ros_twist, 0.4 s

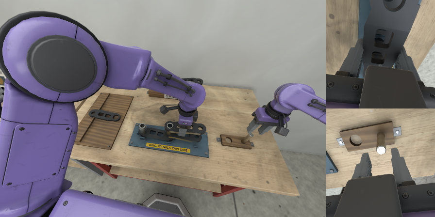R 482 -334 117, -1 0 -100, 4 -100 0, 38. L 441 -17 109, 1 1 -100, -100 -3 -1, 56. Base. Head 11 50. Camera 128 12 602, 63 12 -76, 19 -98 0

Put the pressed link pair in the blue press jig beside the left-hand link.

right_twist: {linear: {x: 0.000, y: 0.000, z: 0.000}, angular: {x: 0.00, y: 0.00, z: 0.00}}
right_gripper: {position: 0.038}
left_twist: {linear: {x: 0.000, y: -0.001, z: -0.022}, angular: {x: 0.00, y: 0.00, z: 0.00}}
left_gripper: {position: 0.045}
cmd_vel: {linear: {x: 0.000, y: 0.000}, angular: {z: 0.000}}
head: {pan: 0.00, tilt: 0.00}
